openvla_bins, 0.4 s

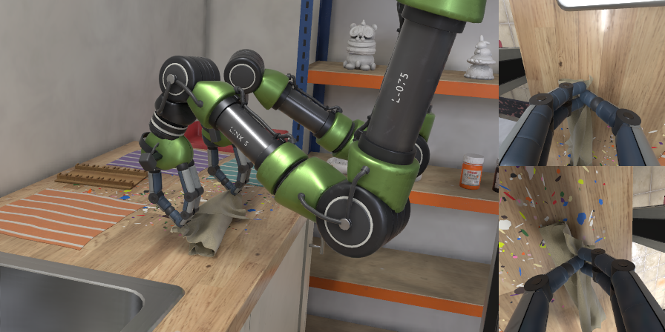R -31 41 1177, 19 96 19, 90 -9 -42, 0, tips 0 -6 146, 12 3 147, -12 4 147. L -116 85 982, 19 96 20, -92 10 39, 0, tips 0 6 145, 12 -3 147, -12 -3 147. Base. Camera 1330, 5 -96 -27

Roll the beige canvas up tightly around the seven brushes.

125 129 130 127 128 127 0 128 128 128 128 128 128 128 128 128 125 129 129 126 126 127 0 128 128 128 128 128 128 128 128 128 128 128 128
